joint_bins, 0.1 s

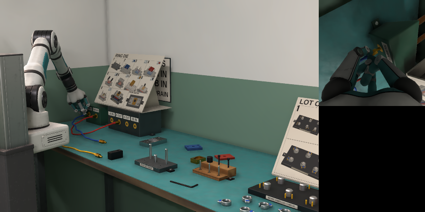R joints -36 46 75 -28 47 145, 681 353 60, 39 -13 -91, -5 -99 12, 2, tips 0 -9 144, -22 7 85, -4 -1 130, -6 13 145, 14 6 110. Torso joints 586. Base. Camera -1005 -1432 531, 79 59 -18, 60 -80 -1

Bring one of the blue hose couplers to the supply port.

128 129 127 128 128 127 0 128 128 128 128 128 128 128 128 128 128 128 128 128 128 128 128 128 128 128
